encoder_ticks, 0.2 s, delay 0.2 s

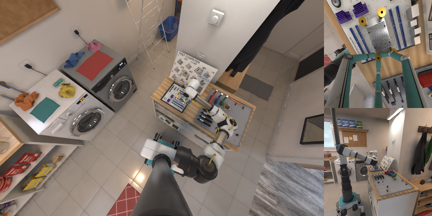R joints 66 27 -72 108 70 -102 140, 537 -33 81, 0 1 -100, 43 -90 0, 16, tips 0 -14 199, 12 7 200, -13 9 199. Torso joints 423. Base. Camera 37 15 1062, 33 14 -93, 37 -93 0
2794,2350,1227,3274,2844,889,3643,16,0,-14,199,12,7,200,-13,9,199,423,0,0,2048

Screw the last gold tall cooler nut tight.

2825,2361,1189,3276,2868,919,3257,26,0,-20,199,17,11,199,-18,11,199,423,0,0,2048
